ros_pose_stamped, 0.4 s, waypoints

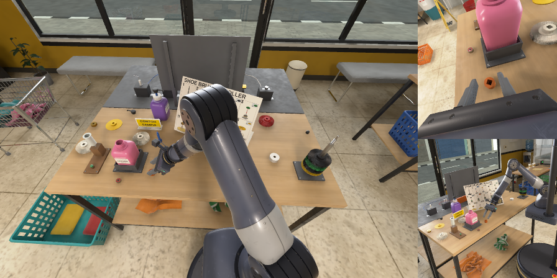R 415 432 53, 0 74 -67, 100 0 0, 46. Base. Head 2 50. Camera 18 157 733, 65 3 -76, 4 -100 0
pose: {position: {x: 0.4150, y: 0.4317, z: 0.0534}, orientation: {x: -0.646, y: -0.648, z: -0.285, w: 0.287}}
gripper: {position: 0.0465}
base: {forward: 0.0000, left: 0.0000, turn_left: 0.000}
head: {pan: 0.041, tilt: 0.865}

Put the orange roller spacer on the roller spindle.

pose: {position: {x: 0.4152, y: 0.4389, z: 0.0212}, orientation: {x: -0.646, y: -0.648, z: -0.285, w: 0.287}}
base: {forward: 0.0001, left: 0.0000, turn_left: 0.000}
